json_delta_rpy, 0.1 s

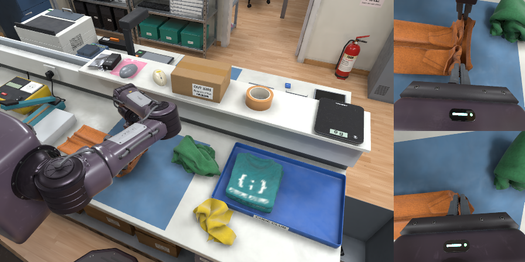R 533 -76 83, 16 -7 -98, -5 -100 6, 5. L 383 -68 85, 57 -8 -81, -6 -100 6, 3. Base. Camera -108 -618 975, 64 29 -72, 40 -92 -1

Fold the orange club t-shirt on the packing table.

{"right": {"position": {"x": 0.4, "y": 8.4, "z": 6.5}, "rotation": {"roll": -0.6, "pitch": 0.4, "yaw": -0.1}, "grip": 0.04}, "left": {"position": {"x": -0.2, "y": 9.1, "z": 5.9}, "rotation": {"roll": -0.6, "pitch": -0.4, "yaw": 0.0}, "grip": 0.04}}
